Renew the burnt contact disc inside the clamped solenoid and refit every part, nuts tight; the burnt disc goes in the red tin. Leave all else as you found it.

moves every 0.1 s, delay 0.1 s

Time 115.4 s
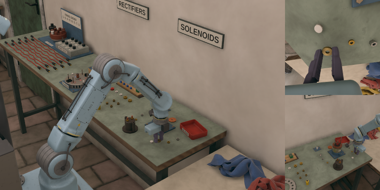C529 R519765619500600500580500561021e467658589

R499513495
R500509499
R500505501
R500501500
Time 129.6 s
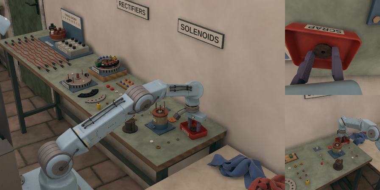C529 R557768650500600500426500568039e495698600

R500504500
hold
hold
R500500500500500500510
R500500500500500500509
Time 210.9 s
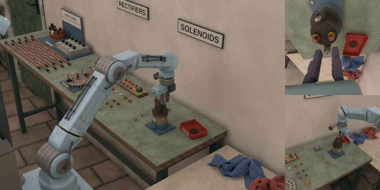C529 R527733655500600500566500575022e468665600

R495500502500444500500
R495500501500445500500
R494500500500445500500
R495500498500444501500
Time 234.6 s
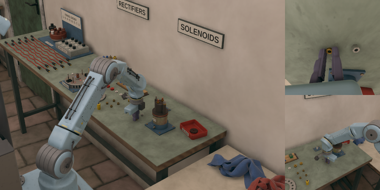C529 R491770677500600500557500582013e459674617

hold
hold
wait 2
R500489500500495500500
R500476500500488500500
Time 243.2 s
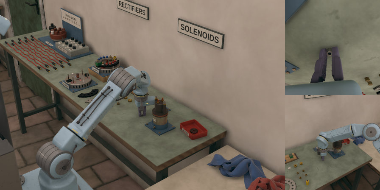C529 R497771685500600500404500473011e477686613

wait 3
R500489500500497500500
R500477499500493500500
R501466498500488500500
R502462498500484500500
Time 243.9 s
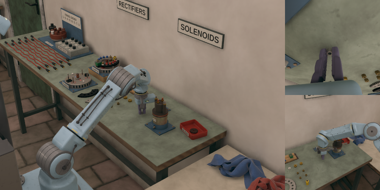C529 R497766684500600500405500468011e476683612

R503459497500482500500
R503460496500482500500
R505461495500482500500
R506462494500482500500
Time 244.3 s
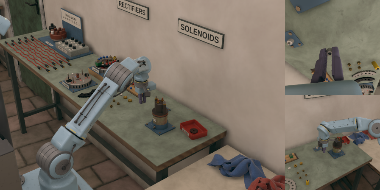C529 R498749683500600500416500445011e474677608

R507464492500482500500
R508466491499481500500
R510467489499481500500
R512468487500482500500
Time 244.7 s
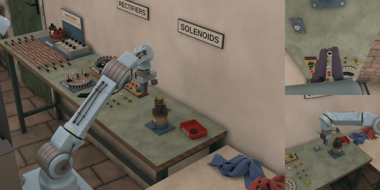C529 R501732680500600500435500424011e472672604

R517470482500482500500e505493485
R520476478500481501500
R522488476500483501500
R521500476500485500500
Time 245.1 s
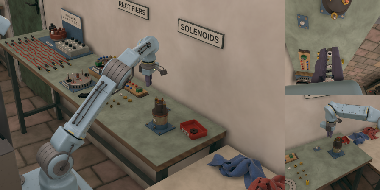C529 R507720672500600500458500409011e474668598

R517514481500486500500
R512522487500488500500
R506521493500492500500
R502513498500496500500
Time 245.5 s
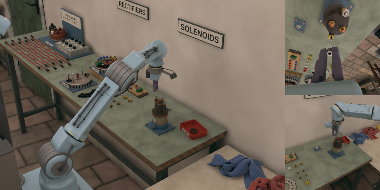C529 R515724664500600500478500402011e478668591

R500507500
hold
R500500499500500500500
hold
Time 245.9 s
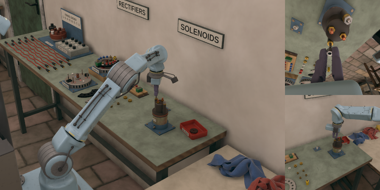C529 R515728663500600500481500402011e479669591

R500500500
R500501501
R500503500
R500504500
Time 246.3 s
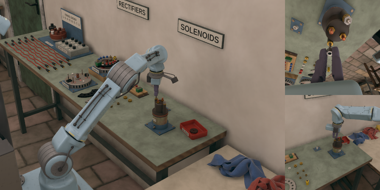C529 R515728663500600500482500402011e479669591

R500505500
R500505500
R500505500
R500505500
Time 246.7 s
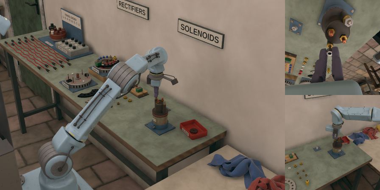C529 R515730663500600500481500402011e480669590

R500505500
R500504500
R500502500
hold
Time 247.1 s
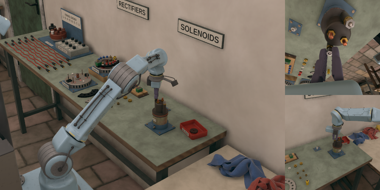C529 R515732663500600500481500402011e480670590

R500502500
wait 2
R500501500500505500500
R499501500500510500500
R499501500500516500500
R499501500500522500500
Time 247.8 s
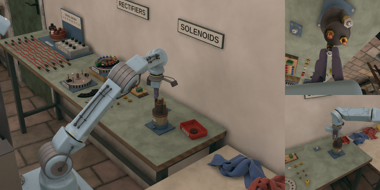C529 R515732663500600500474500403011e480669591

R499501501500528500500
R499501501500533500500
R499501501500538500500e496499503
R499501502500543500500
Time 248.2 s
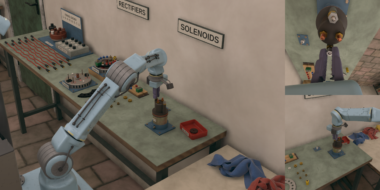C529 R515732663500600500438500421011e478668592

R499501502499548500500
R499501503499551500500
R500501503500552499500
R500501503500553499500
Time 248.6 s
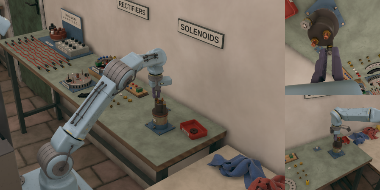C529 R514732664499600500402500480011e475667594

R501501503500554500500e495499507
R502501503500553500500
R502501502499554500500
R503501502499553500500
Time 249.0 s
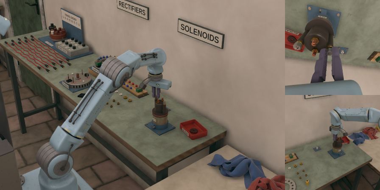C529 R514732665500600501418500557011e472666597

R503501502500553500500
R503501501500554499500
R503501501500553499500
R503501500500553500500
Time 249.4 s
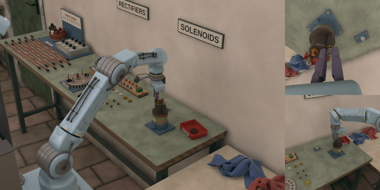C529 R515732666500600500484500599011e468666601

R503501499500553500500e496501506
R503501499500555500500
R503501498500556500500
R503501498499557500500
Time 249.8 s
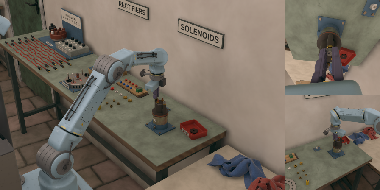C529 R516732666500600500559500580011e465666604

R502501497500557500500
R501501497500556499500
R501501497500556499500
R500501497500551500500
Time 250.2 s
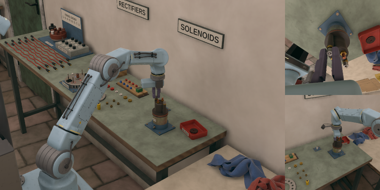C529 R517732665500600500600500509011e461666607

R500501498499539500500
R500501499499526500500
hold
R501501500500502500500
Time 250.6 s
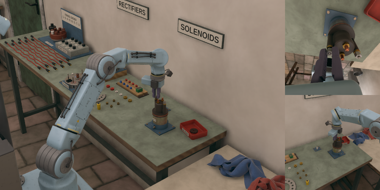C529 R517732664500600500587500450011e457666610

hold
hold
R502501499500500500511
R504500498500498500500
R504500499500487500500
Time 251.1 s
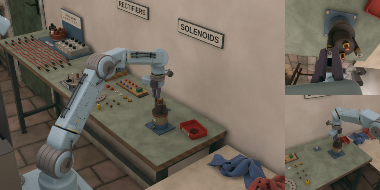C529 R517732664500600500585500448012e457666610

R502499501500474500500
R502500503500460500500e511501493
R501500505500450500500
R500500505500445500500
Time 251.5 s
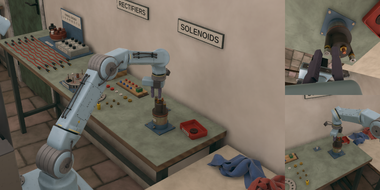C529 R518732664500600500598500481022e460667609

R498500505500446500500
R498500505500445500500
R497500504500444501500
R496500503500444501500
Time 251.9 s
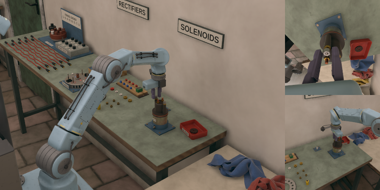C529 R518732666500600500581500559022e464667606

R495500502500444500500
R495500502500445500500
R495500501500445500500
R495501499500445500500e509499490
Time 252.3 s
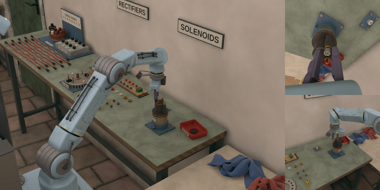C529 R516732667500600500510500600022e467667603

R495500498500444500500
R496500497500445501500
R496500496500445501500
R497500495500446500500
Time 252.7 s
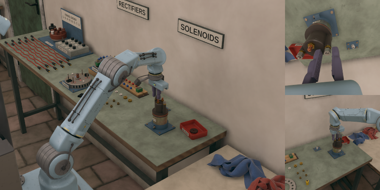C529 R514733667500600500433500574022e470667599

R498500495500447500500
R499500496500448500500
R500500495500447500500
R501500495500447500500
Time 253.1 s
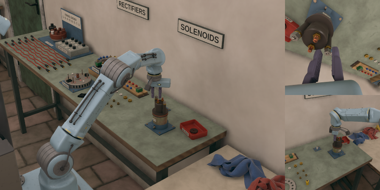C529 R513733665500600500400500504022e473666595

R502500496500447501500e512504489
R503500497500449501500
R504500496500449501500
R503500497501449500500
